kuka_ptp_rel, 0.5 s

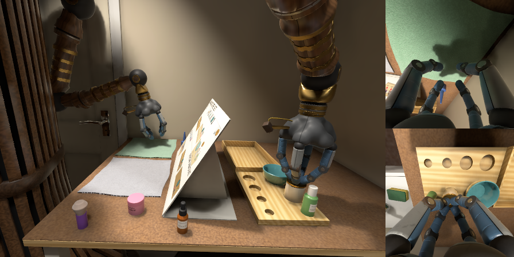R joints 55 78 -110 80 81 -68 1, 718 -431 89, 0 1 -100, 89 46 0, 7, tips 0 -11 179, 14 0 179, 0 16 179, -13 0 178. L joints -13 -25 -7 137 -7 -97 -31, 393 140 66, 28 -1 -96, -64 74 -19, 52, tips 0 36 179, 36 0 179, 0 -36 179, -35 0 179. Torso joints 591. Base. Camera 276 -780 349, 31 91 -27, 95 -31 4

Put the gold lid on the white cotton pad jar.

R: PTP_REL {A1 -0.26, A2 -0.01, A3 -0.15, A4 -0.15, A5 -0.29, A6 -0.09, A7 -0.23}
R: GRIP(0.0)
R: SET_thumb({thumb_x 0.0, thumb_y -9.9, thumb_z 6.7})
R: SET_index({index_x 13.8, index_y 1.0, index_z 10.1})
R: SET_middle({middle_x -0.7, middle_y 13.1, middle_z 10.5})
R: SET_ring({ring_x -12.3, ring_y 0.3, ring_z 9.4})
L: GRIP(52.2)
